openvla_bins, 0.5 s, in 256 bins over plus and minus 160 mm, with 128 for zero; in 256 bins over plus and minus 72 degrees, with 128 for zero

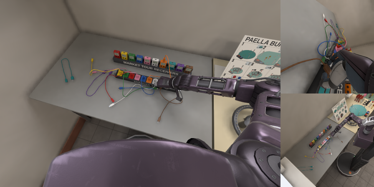R 132 -42 698, 8 10 99, -97 -23 10, 16, tips 14 20 90, 14 59 92, 5 37 62, -8 34 56, -18 33 50. Base. Head 0 63. Camera 1433, 0 -45 -89

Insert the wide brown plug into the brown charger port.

128 128 128 128 128 128 24 128 132 128 129 123 127 128 128 128 128 128 128 128 128 128 128 128 128 128 128
